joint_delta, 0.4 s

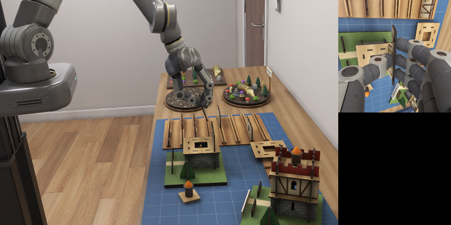R joints -49 37 -65 129 66 38 -72, 559 -56 207, 35 -4 -94, 92 -14 35, 0, tips 0 -13 175, 30 8 178, 0 8 178, -30 9 177. Torso joints 857. Base. Camera 357 -1173 624, 8 92 -37, 99 -12 -8

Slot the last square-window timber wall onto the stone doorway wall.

R595469542617772471150501t500521490i500489495m500489495r500491496 B500500500
